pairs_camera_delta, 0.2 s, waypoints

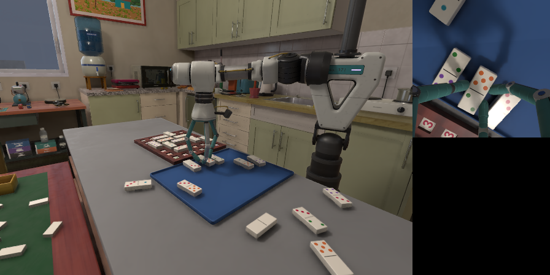R -11 78 747, -1 95 30, -70 21 -68, 28, tips 0 -27 199, 13 11 198, -12 11 197. Base. Camera 330, 2 -95 -30

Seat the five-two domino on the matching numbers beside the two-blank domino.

position x=+0 y=-21 z=-3 rotation rx=-0.1 ry=+5.3 rz=+1.6 grip=-16 thumb thumb_x=+0 thumb_y=+15 thumb_z=-4 index index_x=-9 index_y=-10 index_z=-3 middle middle_x=+9 middle_y=-11 middle_z=-3
